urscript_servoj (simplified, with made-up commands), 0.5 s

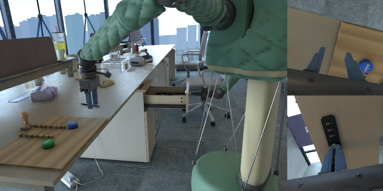R joints 4 63 -72 115 -102 -49 48, 450 -251 605, 87 49 0, 0 0 -100, 4. L joints 64 109 -90 115 87 -65 36, 394 752 824, 0 0 -100, -49 87 0, 46. Torso joints 636. Base. Camera -412 1295 1140, 64 -71 -29, -75 -66 -5
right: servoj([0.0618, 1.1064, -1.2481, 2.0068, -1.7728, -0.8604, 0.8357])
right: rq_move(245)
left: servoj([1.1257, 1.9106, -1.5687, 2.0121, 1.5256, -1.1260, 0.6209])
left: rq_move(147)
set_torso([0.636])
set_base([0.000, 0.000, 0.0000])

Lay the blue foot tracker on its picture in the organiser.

right: servoj([0.0612, 1.1053, -1.2481, 2.0058, -1.7728, -0.8620, 0.8367])
right: rq_move(255)
left: servoj([1.1236, 1.9089, -1.5913, 1.7803, 1.6249, -1.1037, 0.3681])
